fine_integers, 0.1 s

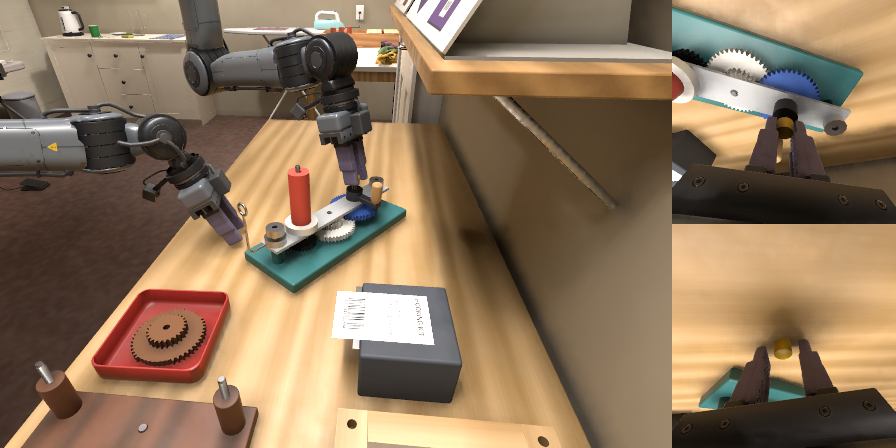R 278 51 20, 31 29 -91, -68 73 0, 36. L 437 224 110, 27 -1 -96, 2 100 0, 19. Base. Camera 771 -312 409, -48 69 -54, 82 58 0
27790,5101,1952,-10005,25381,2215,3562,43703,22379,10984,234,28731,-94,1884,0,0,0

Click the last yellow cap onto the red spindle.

27856,5043,1876,-10004,25371,2221,0,43751,22407,9783,238,28722,-84,0,6,-10,-1
